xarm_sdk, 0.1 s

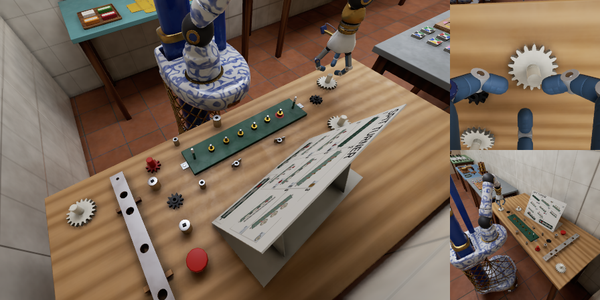R 356 394 909, -1 0 -100, 53 85 -1, 41, tips 0 -28 132, 24 14 132, -24 14 132. Base. Camera 771 -299 1423, -51 26 -82, 52 86 -5
arm.set_servo_cartesian([356.0, 393.9, 909.3, -179.7, -0.2, 148.1])
arm.set_gripper_position(243)
arm.move_thumb(0.0, -28.3, 132.3)
arm.move_index(24.3, 14.3, 132.2)
arm.move_middle(-24.5, 14.4, 132.4)
base.move(0.0, 0.0, 0.0)

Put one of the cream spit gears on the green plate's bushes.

arm.set_servo_cartesian([354.7, 405.1, 896.1, -180.2, -0.3, 148.1])
arm.set_gripper_position(242)
arm.move_thumb(0.0, -28.8, 132.1)
arm.move_index(24.2, 14.0, 132.1)
arm.move_middle(-24.3, 13.7, 132.3)
base.move(0.0, -0.2, 0.0)
